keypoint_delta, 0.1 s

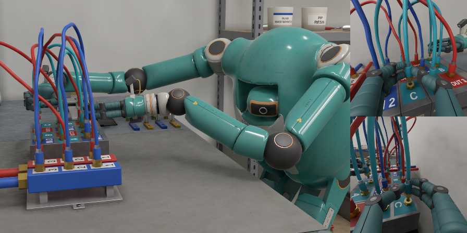R -388 246 1355, 2 15 -99, -100 -7 -3, 7, tips 0 -13 144, 12 11 146, -12 11 146. L -224 247 1255, -99 10 -5, -3 13 99, 9, tips 0 13 143, 12 -13 146, -12 -12 145. Base. Camera 395, 0 20 98, 100 0 0

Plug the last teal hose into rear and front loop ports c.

R500506499493502500507503500t500532479i500473485m500473485 L498507500500499492500501508t500480490i500518492m500517492 B500500500
